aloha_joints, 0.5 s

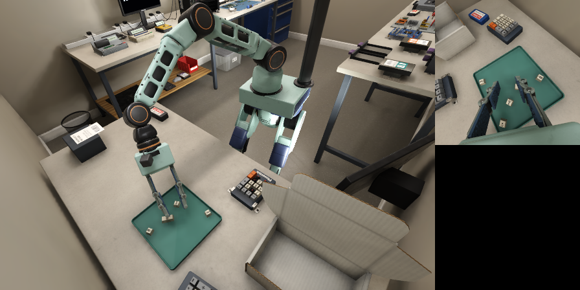R joints 28 55 34 72 9 47 101, 707 46 63, 26 52 -81, 89 -45 0, 43. Torso joints 323. Base. Camera 888 382 642, -55 -45 -70, -58 81 -7
[0.493, 0.960, 0.588, 1.259, 0.165, 0.825, 1.763, 0.31, 0.323, 0.000, 0.000, 0.000]

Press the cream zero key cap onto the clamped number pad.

[0.560, 0.961, 0.620, 1.390, 0.250, 0.533, 1.860, 0.31, 0.323, 0.000, 0.000, 0.000]
